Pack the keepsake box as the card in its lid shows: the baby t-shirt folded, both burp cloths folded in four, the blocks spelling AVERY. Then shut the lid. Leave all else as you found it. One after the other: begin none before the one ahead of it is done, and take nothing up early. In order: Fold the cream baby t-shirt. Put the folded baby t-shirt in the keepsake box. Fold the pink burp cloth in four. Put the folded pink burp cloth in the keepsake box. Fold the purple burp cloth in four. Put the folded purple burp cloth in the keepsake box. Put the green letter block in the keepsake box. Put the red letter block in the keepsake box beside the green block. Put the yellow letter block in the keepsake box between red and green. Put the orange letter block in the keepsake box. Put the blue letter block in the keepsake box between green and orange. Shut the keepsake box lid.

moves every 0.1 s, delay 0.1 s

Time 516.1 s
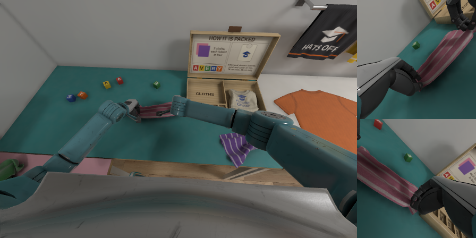C560 R498649351500600502499498600000t516543622i521556624m504554623e561583291 L445648345500600503495503400000t517458622i521443624m504442624e407600255 E503560

R500484504501501500500 L500484510
R500483504 L500484509
R500483505500501500500 L500484510
R501483506 L500484512
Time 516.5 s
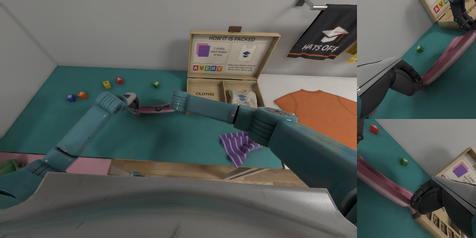C560 R498641353500600504501496600000t516543622i521556624m504554623e562581293 L445641349500600503495503400000t517458622i521443624m504442624e407599259 E503560

R501483507500501500500 L500483513
R501483508 L500482513
R500484508500501500500e499489507 L501483513
R500484508 L501484513
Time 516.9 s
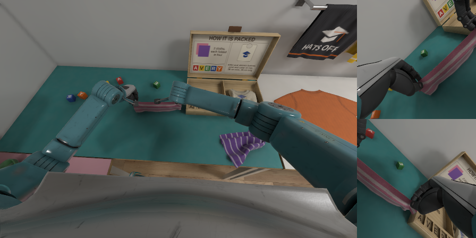C560 R499634356500600503502497600000t516543622i521556624m504554623e563578295 L445634354500600504495504400000t517458622i521443624m504442624e408597265 E503560

R500486507 L500486513
R500487507500501500500 L501487512
R500488507 L501488512
R500489507500501500500 L501489512
